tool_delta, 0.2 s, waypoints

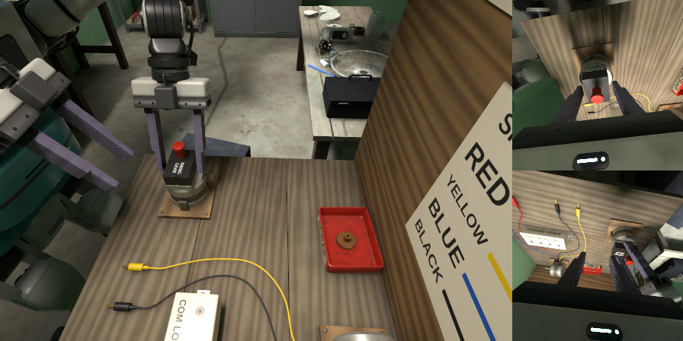R -226 323 310, 56 83 -3, 5 0 100, 55. L -156 410 399, -2 93 -36, 100 0 -6, 68. Base. Camera 516, -1 73 68, 100 1 0

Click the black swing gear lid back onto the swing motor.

R500500500 L495499486500500500500
